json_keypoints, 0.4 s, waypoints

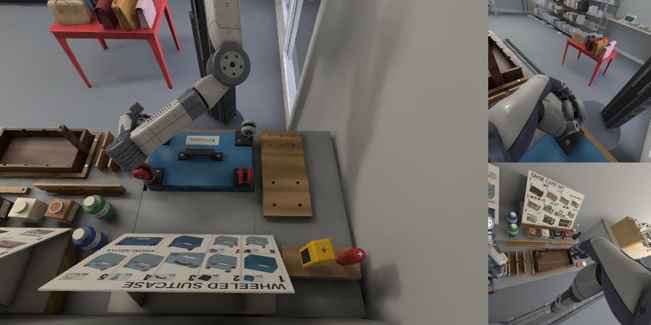R 446 68 466, 0 0 -100, 100 0 0, 96, tips 15 -12 123, 21 106 124, 4 106 125, -13 107 122, -28 104 102. L 418 227 100, -73 -14 -67, -19 98 0, 33, tips 15 -22 124, 24 -70 125, 6 -71 125, -10 -43 56, -22 -42 51. Base. Camera 618 762 723, -38 -30 -87, -63 78 1
{"right": {"points": [446.2, 67.7, 585.5, 388.1, 67.7, 465.5, 504.1, 67.7, 465.5], "thumb": [14.9, -12.0, 123.1], "index": [21.1, 105.6, 124.2], "middle": [3.9, 106.3, 125.3], "ring": [-12.6, 106.7, 121.6], "little": [-28.2, 104.3, 102.2]}, "left": {"points": [505.9, 243.9, 180.1, 413.5, 253.5, 99.7, 423.4, 201.0, 99.7], "thumb": [14.8, -22.0, 124.0], "index": [24.0, -69.5, 125.0], "middle": [6.1, -71.3, 125.1], "ring": [-10.0, -42.7, 55.7], "little": [-21.8, -41.6, 50.6]}, "base": [0.0, 0.0, 0.000]}

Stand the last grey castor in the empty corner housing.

{"right": {"points": [446.1, 67.7, 585.6, 388.1, 67.7, 465.6, 504.1, 67.7, 465.6]}, "left": {"points": [506.1, 243.7, 173.8, 415.1, 246.2, 93.2, 422.3, 208.1, 93.2], "thumb": [16.8, -40.0, 120.1], "index": [23.3, -61.1, 123.0], "middle": [5.5, -61.7, 121.7], "ring": [-10.1, -42.9, 55.4], "little": [-21.1, -40.8, 51.3]}, "base": [0.1, -0.2, 0.000]}
